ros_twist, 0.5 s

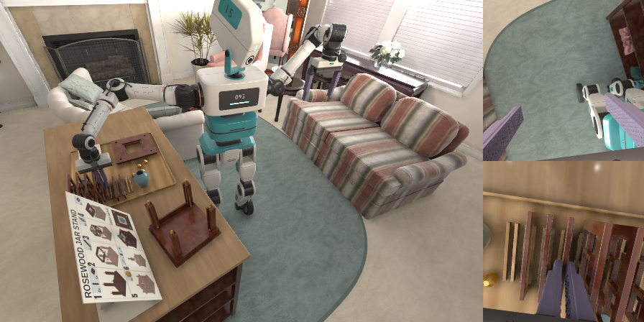R 162 -685 867, 0 -1 -100, 15 -99 1, 6. L 298 324 1267, 0 0 -100, 0 -100 0, 128. Base. Camera 1061 -381 1716, -68 31 -67, 36 93 6

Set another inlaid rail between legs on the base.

right_twist: {linear: {x: 0.070, y: 0.045, z: 0.188}, angular: {x: 0.01, y: 0.00, z: 0.04}}
right_gripper: {position: 0.000}
left_twist: {linear: {x: 0.000, y: 0.000, z: 0.000}, angular: {x: 0.00, y: 0.00, z: 0.00}}
left_gripper: {position: 0.128}
cmd_vel: {linear: {x: 0.000, y: 0.000}, angular: {z: 0.000}}
